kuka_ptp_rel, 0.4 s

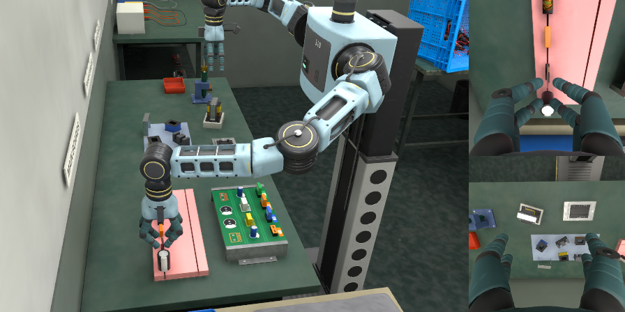R joints 116 85 -104 128 -81 98 133, 361 -322 277, 0 0 -100, 0 100 0, 112, tips 19 -66 131, 19 66 131, -19 66 131, -19 -66 131. L joints 62 37 -63 55 -113 84 -167, 583 337 74, 0 0 -100, -100 1 0, 13, tips 19 16 130, 19 -13 129, -19 -13 129, -19 12 129. Torso joints 745. Base. Camera 596 1181 826, -18 -83 -52, -98 19 4

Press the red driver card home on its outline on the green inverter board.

L: PTP_REL {A1 -1.19, A2 -1.99, A3 -0.72, A4 -4.08, A5 -0.29, A6 -3.09, A7 -1.65}
L: GRIP(19.9)
L: SET_thumb({thumb_x 0.0, thumb_y 6.6, thumb_z 2.5})
L: SET_index({index_x 0.0, index_y -12.0, index_z 4.8})
L: SET_middle({middle_x 0.0, middle_y -12.0, middle_z 4.8})
L: SET_ring({ring_x 0.0, ring_y 12.6, ring_z 4.8})
